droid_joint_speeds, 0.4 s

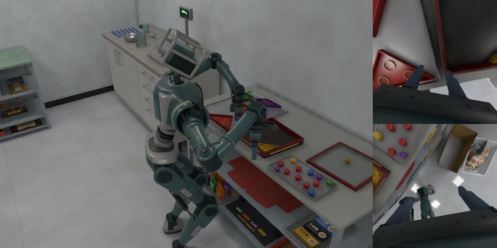R joints 143 94 -118 124 -78 112 -128, 298 -405 216, 0 -1 -100, -32 -95 1, 110. L joints 101 28 -109 112 -86 73 74, 390 74 72, 1 0 -100, -14 -99 0, 54. Torso joints 340. Base. Camera -210 -1566 1118, 15 84 -52, 98 -20 -5

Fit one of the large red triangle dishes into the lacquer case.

[0.00, 0.00, 0.00, 0.00, -0.01, 0.00, 0.00, 0.00, 0.10, 0.59, -0.17, 0.42, -0.11, -0.04, 1.19, 0.51, 0.002, 0.000, 0.000, 0.000]
